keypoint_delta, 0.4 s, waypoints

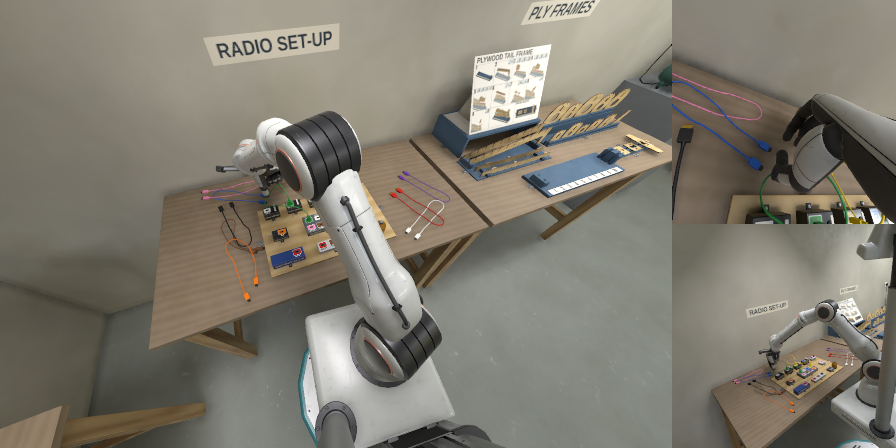R -279 677 665, -3 100 -2, -2 2 100, 8, tips 24 45 155, 25 88 156, 9 62 106, -14 57 94, -30 55 85. Base. Camera 715, 0 81 58, 100 0 0

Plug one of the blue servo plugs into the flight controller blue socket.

R474531503502498485502501494t500500500i500500500m500500500r500500500l500500500 B500500500
